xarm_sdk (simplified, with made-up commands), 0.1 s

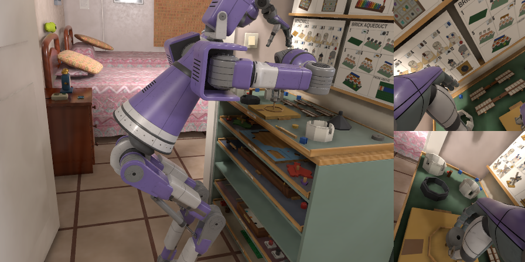R 487 128 885, 1 0 -100, 51 86 0, 35, tips 15 21 124, 24 71 125, 6 71 125, -10 42 56. L 544 250 1114, 0 0 -100, -100 0 0, 96, tips 15 12 123, 21 -106 124, 4 -106 125, -13 -107 122. Base. Camera -306 -1131 1235, 30 89 -35, 95 -30 5
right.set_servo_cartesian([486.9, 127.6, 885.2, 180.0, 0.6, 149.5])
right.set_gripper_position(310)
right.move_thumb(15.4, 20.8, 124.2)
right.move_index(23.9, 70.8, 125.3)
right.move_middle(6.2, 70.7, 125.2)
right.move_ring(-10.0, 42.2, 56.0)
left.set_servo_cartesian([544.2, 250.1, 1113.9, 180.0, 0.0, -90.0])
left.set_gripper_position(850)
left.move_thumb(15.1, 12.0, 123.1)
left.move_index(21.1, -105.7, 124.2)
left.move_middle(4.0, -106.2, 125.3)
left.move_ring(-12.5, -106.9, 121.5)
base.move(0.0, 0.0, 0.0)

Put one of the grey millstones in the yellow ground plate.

right.set_servo_cartesian([486.9, 128.1, 881.3, 180.0, 0.9, 149.5])
right.set_gripper_position(181)
right.move_thumb(16.9, 36.6, 120.7)
right.move_index(22.8, 62.1, 123.4)
right.move_middle(6.0, 63.1, 123.1)
right.move_ring(-10.0, 42.2, 55.9)
left.set_servo_cartesian([544.1, 250.0, 1114.0, 180.0, 0.0, -90.0])
